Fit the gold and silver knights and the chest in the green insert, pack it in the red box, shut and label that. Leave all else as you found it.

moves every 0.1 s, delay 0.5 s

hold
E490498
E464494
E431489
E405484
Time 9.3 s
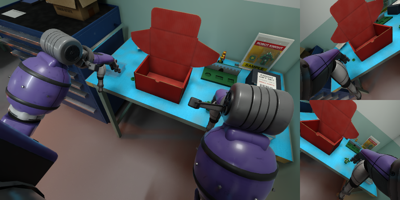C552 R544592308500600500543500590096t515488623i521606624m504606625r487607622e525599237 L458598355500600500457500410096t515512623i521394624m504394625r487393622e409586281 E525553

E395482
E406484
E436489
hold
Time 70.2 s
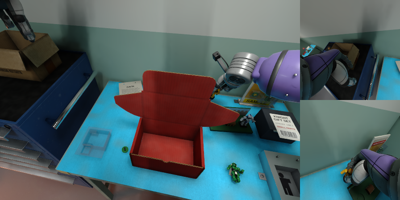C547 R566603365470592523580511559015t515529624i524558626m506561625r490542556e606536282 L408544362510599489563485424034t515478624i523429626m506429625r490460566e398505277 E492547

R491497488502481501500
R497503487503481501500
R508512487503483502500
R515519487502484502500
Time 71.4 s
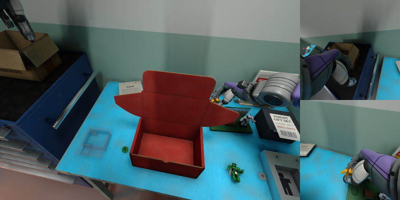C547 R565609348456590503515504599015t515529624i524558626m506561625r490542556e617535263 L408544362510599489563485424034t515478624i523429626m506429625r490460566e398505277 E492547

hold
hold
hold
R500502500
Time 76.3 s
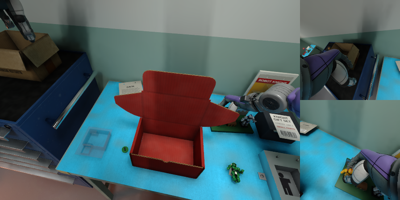C547 R572623345468594488504514599015t516529624i524558626m506561625r490543556e614535269 L408544362510599489563485424034t515478624i523429626m506429625r490460566e398505277 E492547

hold
Ri500501500
Rm500502500
R500500500t500497500i500503500m500505500
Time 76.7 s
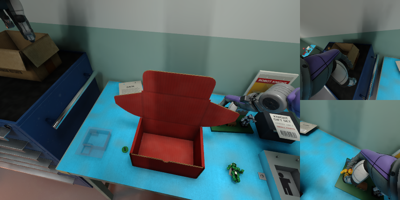C547 R572623345468594488504514599018t516527625i524559626m506561625r490543556e614535269 L408544362510599489563485424034t515478624i523429626m506429625r490460566e398505277 E492547

R501498500m500506500
R502496501i500504499m500507500
R502493502t500498499i500508499m500508500r500498505
R503488502i500507500r500497506
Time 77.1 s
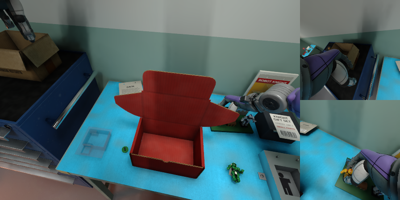C547 R572623345468594488504514599020t516526625i524561626m507562625r490543556e614535269 L408544362510599489563485424034t515478624i523429626m506429625r490460566e398505277 E492547

R506482502t500498500i500506501m499506501r500497507
R508478503m500501500r500499505
R509477504i500501500m500498500r500500504
R514481506503501499500t500504500i500496500m500495500
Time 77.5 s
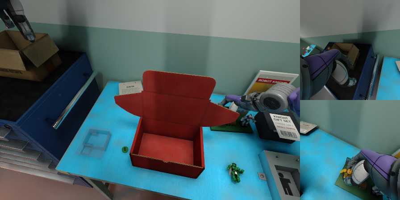C547 R573622345468594488504514599028t515524625i524564625m507569625r490543556e615535268 L408544362510599489563485424034t515478624i523429626m506429625r490460566e398505277 E492547

R522490511509502497500t500505500m500495500
R529499514512503496500m500495500r500500501
R532504516514503496500t500504499i499497499m500498499
R526504514512503496500t500501500i500499500m500498500
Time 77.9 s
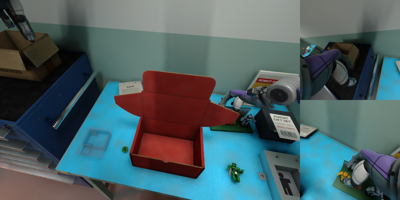C547 R576614346468594488504514599036t515522624i524572626m506574625r490540564e616533265 L408544362510599489563485424034t515478624i523429626m506429625r490460566e398505277 E492547

R513502506506502498500
Ri500501500
R500500500
hold
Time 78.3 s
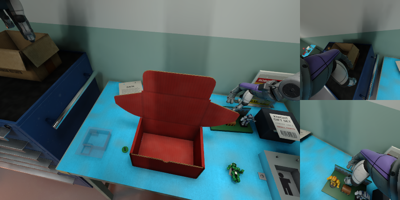C547 R586610352472596502508500600027t515526624i524568626m506568625r490540566e618533261 L408544362510599489563485424034t515478624i523429626m506429625r490460566e398505277 E492547

hold
hold
Re500505498
hold
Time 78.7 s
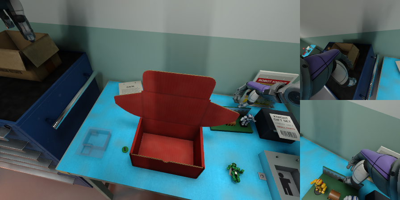C547 R591611354475596510510492599025t515527624i524567625m506567625r490540566e618533261 L408544362510599489563485424034t515478624i523429626m506429625r490460566e398505277 E492547

Re501506495
hold
Re500507497
hold
Re500508497
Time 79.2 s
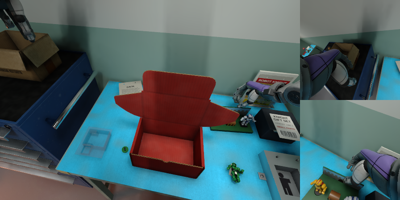C547 R591611354475596510510492599025t515527624i523567625m506567625r490540566e618535260 L408544362510599489563485424034t515478624i523429626m506429625r490460566e398506277 E492547

hold
Re500508496
hold
Re500510496
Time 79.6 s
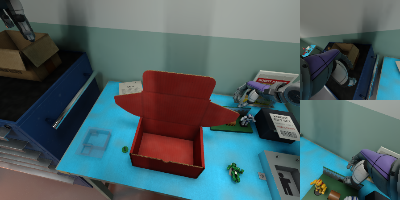C547 R591611354475596510510492599025t515527624i523567625m506567625r490540566e618537259 L408544362510599489563485424034t515478624i523429626m506429625r490460566e398506277 E492547

Re499513497
Re499513495
Re499512495
Re498516495
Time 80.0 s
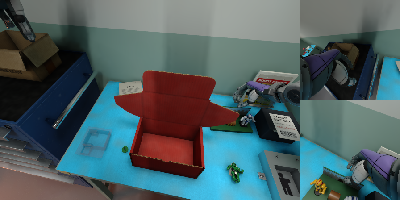C547 R591612354475596510510492599025t515527624i523567625m506567625r490540566e618540258 L408544362510599489563485424034t515478624i523429626m506429625r490460566e398506277 E492547

Re497518494
Re495521494
Re493525494
R500500501e490530494
